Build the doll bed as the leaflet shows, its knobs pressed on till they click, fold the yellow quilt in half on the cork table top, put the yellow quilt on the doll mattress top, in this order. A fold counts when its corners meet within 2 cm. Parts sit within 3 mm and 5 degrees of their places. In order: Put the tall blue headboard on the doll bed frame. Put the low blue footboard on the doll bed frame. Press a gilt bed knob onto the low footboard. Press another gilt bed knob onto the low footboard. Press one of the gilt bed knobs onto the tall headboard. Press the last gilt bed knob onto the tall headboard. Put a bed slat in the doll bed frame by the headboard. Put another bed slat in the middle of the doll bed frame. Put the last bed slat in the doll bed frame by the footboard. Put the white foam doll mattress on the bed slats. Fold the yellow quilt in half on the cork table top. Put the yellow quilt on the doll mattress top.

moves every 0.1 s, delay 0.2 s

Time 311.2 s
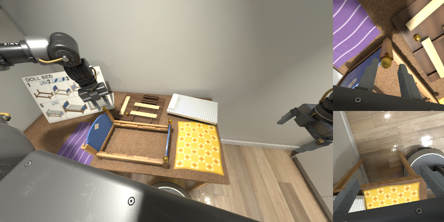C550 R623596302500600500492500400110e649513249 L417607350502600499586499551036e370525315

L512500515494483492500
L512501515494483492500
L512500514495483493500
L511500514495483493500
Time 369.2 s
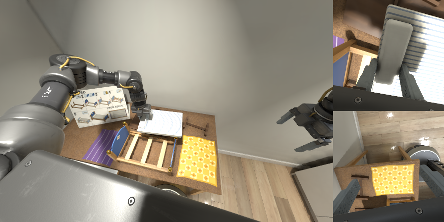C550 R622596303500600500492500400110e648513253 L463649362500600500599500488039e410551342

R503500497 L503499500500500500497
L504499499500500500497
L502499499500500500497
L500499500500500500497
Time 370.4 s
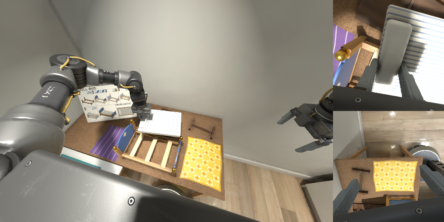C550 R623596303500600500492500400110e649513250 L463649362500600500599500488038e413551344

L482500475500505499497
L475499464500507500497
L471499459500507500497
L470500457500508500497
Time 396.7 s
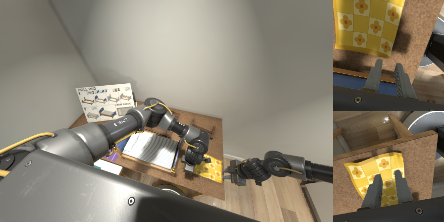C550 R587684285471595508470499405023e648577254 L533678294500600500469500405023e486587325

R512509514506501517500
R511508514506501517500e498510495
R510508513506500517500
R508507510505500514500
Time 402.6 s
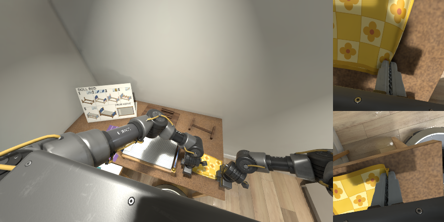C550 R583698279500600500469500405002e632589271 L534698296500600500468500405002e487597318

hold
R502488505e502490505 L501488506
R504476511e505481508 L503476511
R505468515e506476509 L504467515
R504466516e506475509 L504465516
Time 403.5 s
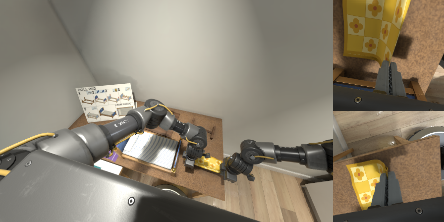C550 R585683287500600500469500405002e635578275 L536683303500600500468500405002e486587325

R508476530 L507476529500499500500
R508478532500499500500 L507479532
R509481534 L508481533
R509482534 L509482533500499500500
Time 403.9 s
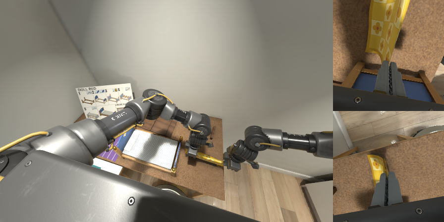C550 R588671298500600500469500405002e636568279 L539671314500600500469500405002e486578330

R509482535e494481512 L509481534
R509483533500499499500e492482513 L508483532
R508485530 L507485529
R505487525 L505487524501499500500
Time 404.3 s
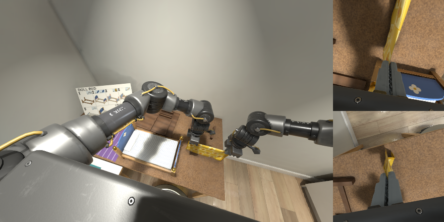C550 R592663312500600500470500405002e634561283 L543663327500600500470500405002e487570332

R503493514 L503493513
hold
hold
hold
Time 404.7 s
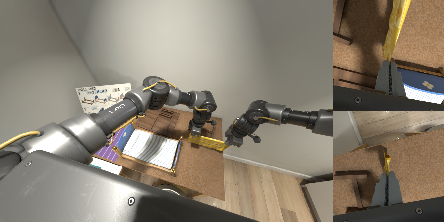C550 R594658321500600500471500404002e632556286 L545658337500600500471500404002e490565331

hold
R500500500
hold
hold
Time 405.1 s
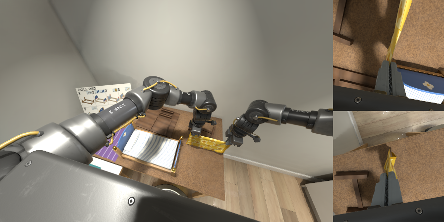C550 R594658322500600500471500404002e632557286 L545658337500600501471501404002e490565332

hold
hold
hold
hold
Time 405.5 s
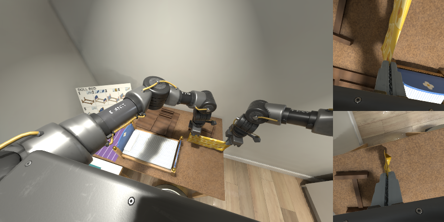C550 R594658322500600500471500404002e632557286 L545658337500600500471500404002e489566332

hold
hold
hold
hold
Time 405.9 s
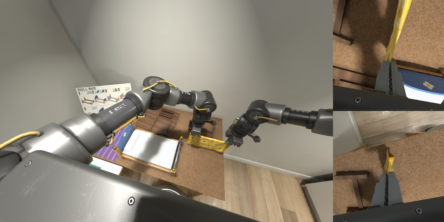C550 R594658322500600500471500404002e632557286 L545658337500600500471500404002e490566332

hold
hold
hold
hold
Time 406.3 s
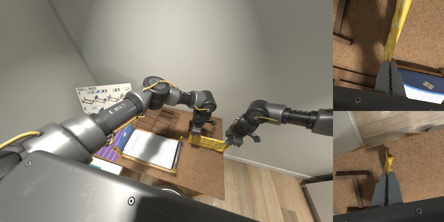C550 R594658322500600500471500404002e632557286 L545658337500600501471500404002e490566332

hold
hold
hold
hold
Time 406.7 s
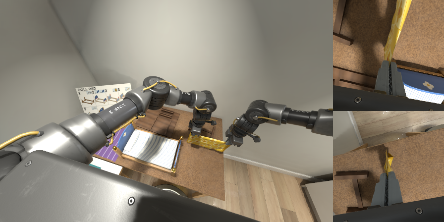C550 R594658322500600500471500404002e632557286 L545658337500600501471500404002e490566332

hold
hold
R495499484 L495499485
R491498468 L490498469
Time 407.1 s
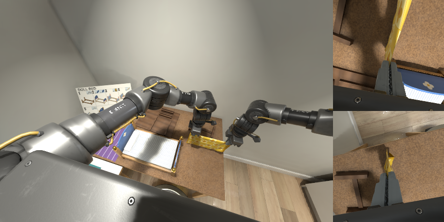C550 R594658322500600500471500404002e632557286 L545658337500600501471500404002e490566332

R487497457 L487497457e491497506
R486497453 L486496453e496491504
R485497451 L485497451e500490502
R486498452 L484499451
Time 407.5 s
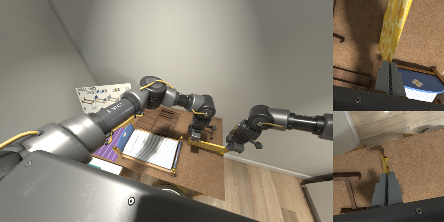C550 R591657311501600500471500404002e635557282 L542658326500600501471501404002e486566333

R487500454 L486500454e506498497
R486502456 L487502456e511497494
R486505458 L487504458e512502492
R488507461 L487507461e511509491
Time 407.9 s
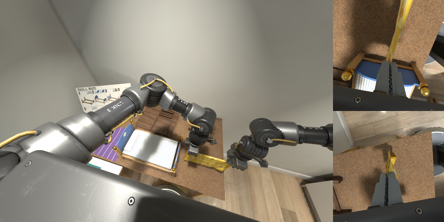C550 R586657294501600501470501404002e638559279 L536657309500600501471501404002e487564334

R491510469 L490510469
R494514481 L494514481
R501516503 L500516502
R506518521e503505495 L506518522
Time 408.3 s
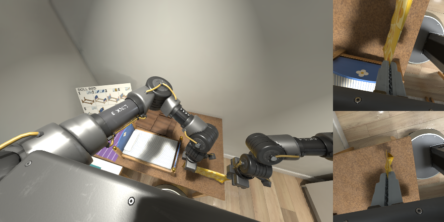C550 R581659276500600500471500404002e636566280 L531659291500600501471501404002e492566330

R509519531e503502495 L509519531e488512505
R509521532e501505497 L509521531e490514502
R509523529e498508499 L508523529
R508524527 L508525527
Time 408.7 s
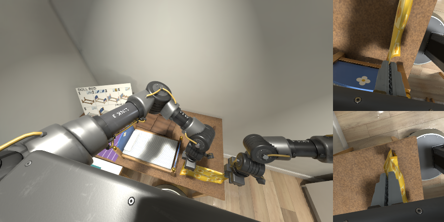C550 R582667281500600500471500404002e636569278 L533667297500600500471500404002e490571330

R508525525 L508526526
R508526525 L508527526
R508526525 L508525526e499519492
R507525524 L507524524e499521491
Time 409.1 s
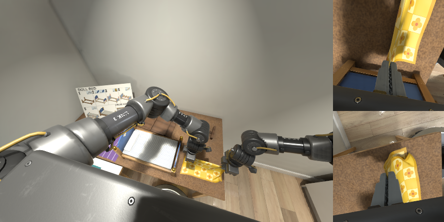C550 R586677293500600499471500404002e634574278 L536677308499600500471500404002e489576329

R506522523 L506522523e502517490
R506519521 L506520521e504515489
R506518520 L506519520e506516487
R506518519 L506519519e509515484
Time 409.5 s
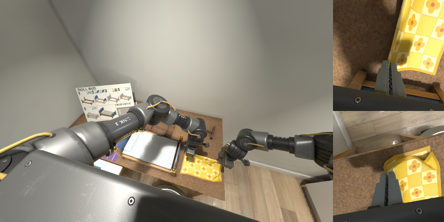C550 R589688303500600499471500404002e630579280 L539687318500600500471500404002e489584325

R506517519 L506518519500500500500e512514481
R506515518 L505516517
R503510510 L503510510
L501503504
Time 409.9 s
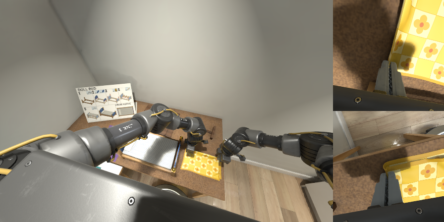C550 R591695311500600500471500404002e625583283 L542695326500600500471500404002e493590318

hold
hold
R501501500
hold
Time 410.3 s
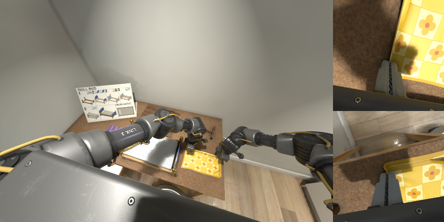C550 R592697314500600500471500404002e624584284 L543698329500600500471500404002e496592315

R501501500500500500520 L500500501500500500521
hold
hold
hold
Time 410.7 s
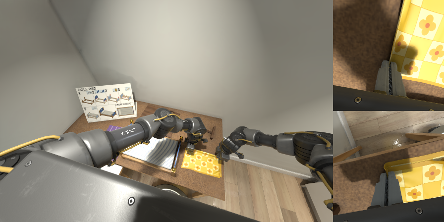C550 R592697314500600500471500404005e624584284 L543698329500600500471500404002e496592315

hold
L500500499
R500494499 L500495499
R500486499 L500486500
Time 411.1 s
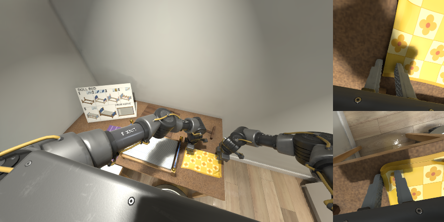C550 R592698314500600500471500404022e624584284 L542698329500600500471500404023e495592315

R500476500 L500475501
R500468500 L499467500
R500464500 L500464499
R500466500e510476501 L500465500
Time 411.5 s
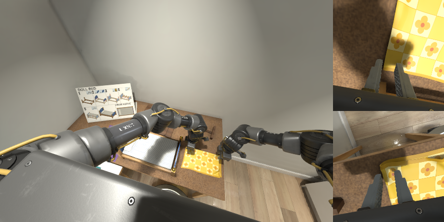C550 R592691314500600500471500404022e626581283 L543691329500600500471500404023e493588319

R500474500e507480502 L500474500
R500487499 L499487500
hold
L500500500
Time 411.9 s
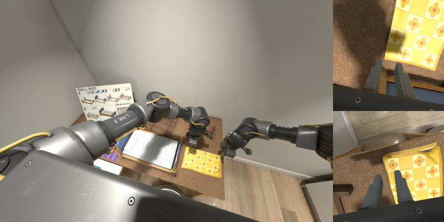C550 R592678314500600500471500404022e630572284 L543678329500600500471500404023e490580327

R500500501
R500502501 L500502500
R501511502500499500500 L500512501
R502522503 L500523502500499500500
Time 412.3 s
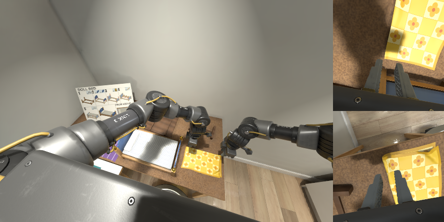C550 R592678314500600500471500404022e630571284 L542678329500600500471500404023e489579327

R502532504500499501500 L500532502
R502535504500499501500 L500535502500499500500
R502530503500499500500 L500530502
R501522502 L500523501501499499500
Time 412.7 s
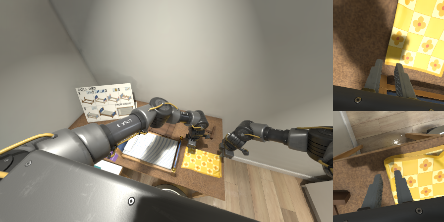C550 R593688315500600500472499404022e628576284 L543688330499600500472500404023e492584323

R500517501 L500518501
R500514500 L500515500
R499509499 L500509500
R500503500501500500495 L501503500500500500494
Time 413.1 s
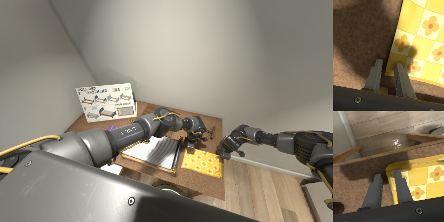C550 R594697316500600500473500404022e624584284 L543698331500600500473500404023e495591316

R499502499 L500503499
R499502497500500500489 L500503497500500500488
R499502497 L499503498
R500502498500500500495 L499503498500500500496
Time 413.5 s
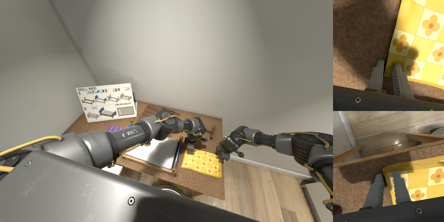C550 R594699316500600500473500404018e623585284 L543698331500600500473500404017e497592314

R500502496 L499503497
R500502495 L499502498
R499502494 L499502497
R499502494 L499503496500500500495
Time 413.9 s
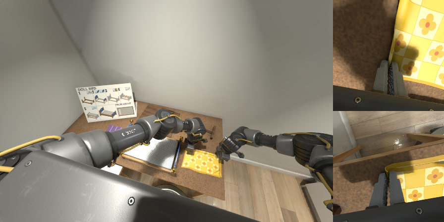C550 R593698315500600501472501404006e624585284 L543698329500600500473500404005e496592314

Re499499501
L499502496
R500500497 L499501496
R500499497 L499499497
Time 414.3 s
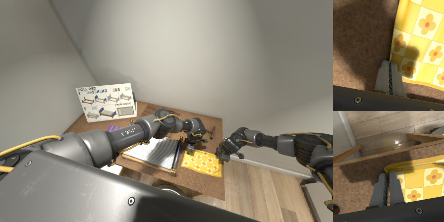C550 R593698314500600501473501404006e624585283 L542698329500600501473501404002e495592315

hold
hold
R501500499
hold
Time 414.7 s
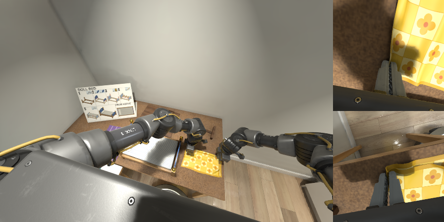C550 R593698314500600501473501404005e624584283 L542698328500600500472500404002e495592315

hold
R500500499
R500499499
R500499499499500500495
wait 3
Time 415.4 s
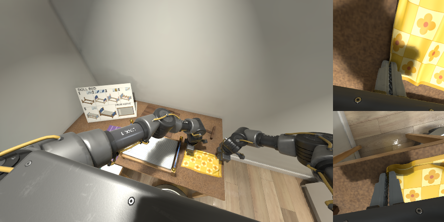C550 R593698313500600500473500404004e624584283 L542698328500600500473500404002e495592315

hold
hold
hold
R499486497 L499486496
R498472493 L498471492
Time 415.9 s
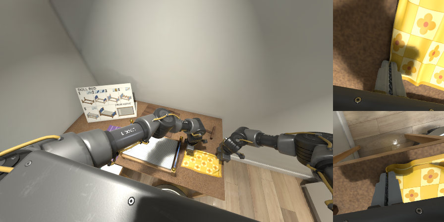C550 R593698313500600499473499404002e624584284 L542698328500600500473500404002e495592315

R497462490 L496461489
R496460486e517475495 L495458486
R495456483e517472495 L495455483
R494456480e515473495 L494455480
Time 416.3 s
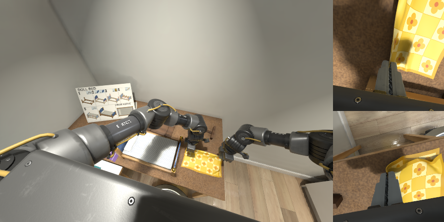C550 R592686310500600500473500404002e629578282 L541686324500600501472501404002e490586323

R494456478e514473494 L494456478e495475514
R493456477e512473495 L494455478e501463513
R493455478e510472496 L494455477e505456511
R494454479e508471497 L494454478e507451508
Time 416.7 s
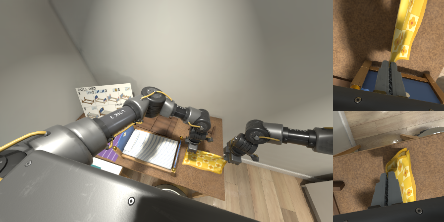C550 R590670303500600500473500404002e636567279 L539670317500600501472501404002e485577331

R495452483e506468498 L495452482e506452506
R496449487e505463498 L496448486e506447504
R497447492e502454500 L497447491e503446502
R498447495e499448499 L499447495e501442500
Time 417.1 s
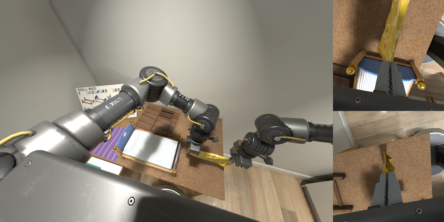C550 R587648294500600500473500404002e639555278 L536648309500600501472501404002e487558334

R499455497e499455497 L499454497e499453498
R499466498 L499465498e497467498
R500481499 L500481499
hold
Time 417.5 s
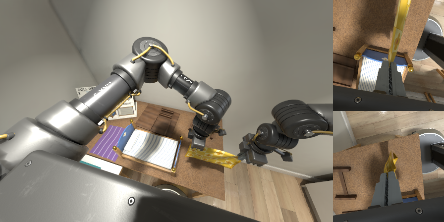C550 R587628292500600500473500404002e640536277 L536628306500600501472500404002e488536334

R500500501
hold
hold
hold
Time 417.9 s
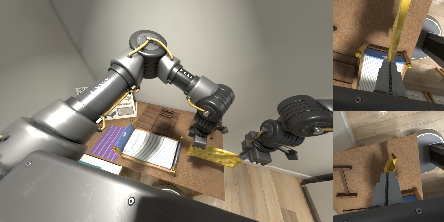C550 R587625292500600499473499404002e640532276 L536625306499600500473500404002e487532334

hold
R499499500 L499499499
R499499500
hold
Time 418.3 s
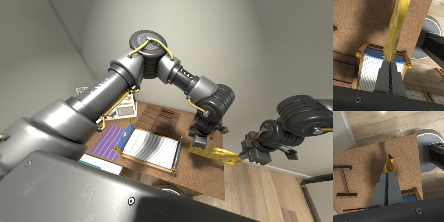C550 R587625292500600500473500404002e640532276 L536625306499600500473500404002e488532334

hold
hold
hold
B500500507
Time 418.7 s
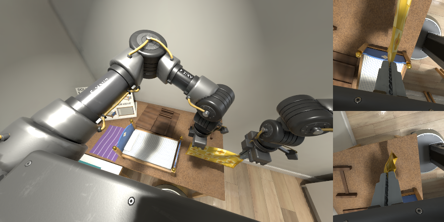C550 R586625292500600500473499404002e640532276 L536625306499600500473500404002e488532334

B500500522
R499500501 B500500540
R497500502500499500500 L497500502500500499500 B500500554
B500500558
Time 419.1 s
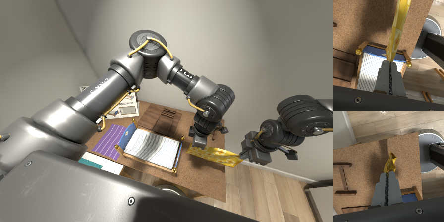C550 R586625292499600500473500404002e640532275 L535625306499600500472500404002e489532334

B500500554
B500500542
L502500497 B500500525
L503500497
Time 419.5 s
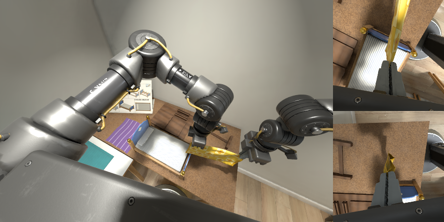C550 R587625292500600499473499404002e641532273 L536625306500600500472500404002e490532334

R503500498 L503500498
hold
hold
hold
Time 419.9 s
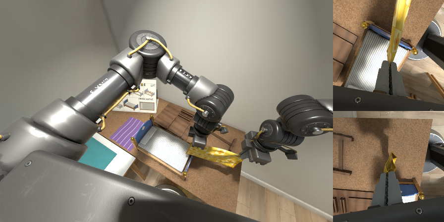C550 R586625292500600500473500404002e640532276 L536625306500600500472500404002e487532334

hold
hold
hold
hold
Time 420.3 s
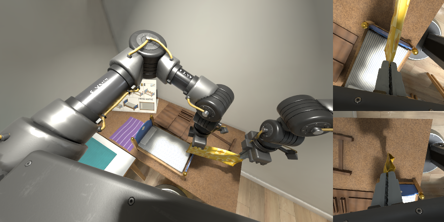C550 R587625292500600500473500404002e640532276 L536625306500600500472500404002e488532334

hold
R497500500 L497500501
R484500502500502500500 L485500505500502500500
R469500504500504500500 L472500510500503500500
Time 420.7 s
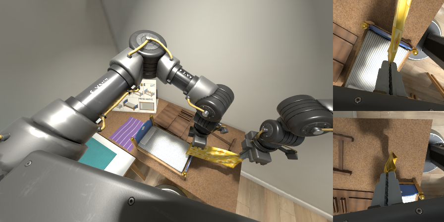C550 R586625292499600500473500404002e640532276 L536625306500600500472500404002e487532334

R457500506500505500500 L461501514500504500500
R451501507500505500500 L455501516500505500500
R450501507500505500500 L454501516500506500500
R452501505500505500500e451497535 L456500515499506500500
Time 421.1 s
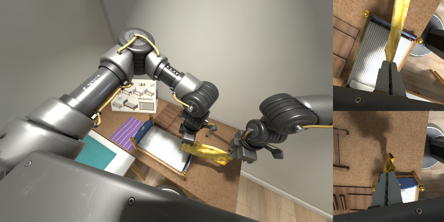C550 R576625293499600500469500405002e630532286 L526625310500600501469501405002e478531339

R453501504500505500500 L457500514499505501500
R453500505500506500500 L456501514500505501500
R452500506500506500500 L455501515500505500500
R451501506500506500500 L455501516500506500500e452497505
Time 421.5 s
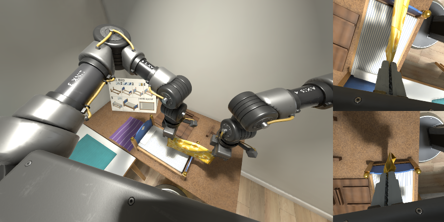C550 R554625296500600500461500408002e611531301 L506625317500600500460500408002e460531345

R451501506500505501500 L456501516500506500500e453496502
R453502505500505501500 L457502514500505501500
R458506500500505500500 L461506507500504501500
R464511493501504500500 L466511499500503500500
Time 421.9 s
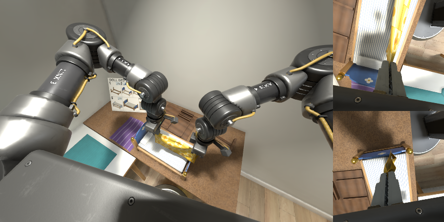C550 R534626298500600500453500411002e590532310 L487626323500600500453500412002e441530347

R473517485 L474517488500502500500
R482522480 L482522481
R489525480e479522503 L489525480
R494526486e485521502 L494526486
